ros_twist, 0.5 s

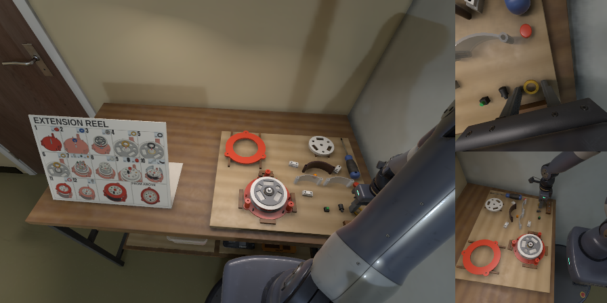R 345 -251 837, 0 0 -100, 1 -100 0, 43. Base. Camera 16 158 1511, 62 5 -78, 7 -100 0

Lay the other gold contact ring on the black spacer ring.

twist: {linear: {x: 0.002, y: 0.000, z: -0.012}, angular: {x: 0.00, y: 0.00, z: 0.00}}
gripper: {position: 0.003}
cmd_vel: {linear: {x: 0.000, y: 0.000}, angular: {z: 0.000}}
